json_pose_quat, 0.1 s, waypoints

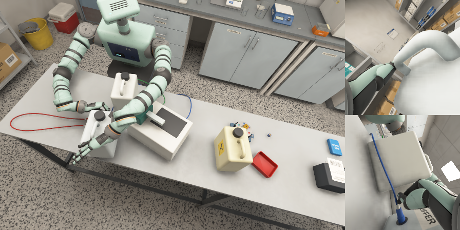R 572 77 57, 11 65 -76, -55 67 50, 0, tips 23 53 95, 15 42 102, 6 38 52. L 796 137 141, 32 -18 -93, -76 54 -36, 26, tips 48 -86 62, 23 -121 81, 4 -129 86. Base. Camera 976 422 853, -53 -3 -85, -22 97 11
{"right": {"position": [0.572, 0.077, 0.057], "rotation": [0.149, -0.253, 0.902, 0.316], "gripper": 0.000, "thumb": [0.023, 0.053, 0.095], "index": [0.015, 0.042, 0.102], "middle": [0.006, 0.038, 0.052]}, "left": {"position": [0.796, 0.137, 0.141], "rotation": [0.100, -0.452, 0.873, -0.155], "gripper": 0.026, "thumb": [0.048, -0.086, 0.062], "index": [0.023, -0.121, 0.081], "middle": [0.004, -0.129, 0.086]}, "base": [0.000, 0.000, 0.000]}

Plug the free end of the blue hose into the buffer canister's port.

{"right": {"position": [0.572, 0.074, 0.052], "rotation": [0.147, -0.252, 0.904, 0.313], "thumb": [0.014, 0.044, 0.101], "index": [0.014, 0.040, 0.102], "middle": [0.006, 0.037, 0.056]}, "left": {"position": [0.797, 0.134, 0.140], "rotation": [0.103, -0.451, 0.873, -0.155], "thumb": [0.047, -0.087, 0.062], "index": [0.023, -0.120, 0.082], "middle": [0.004, -0.128, 0.087]}}
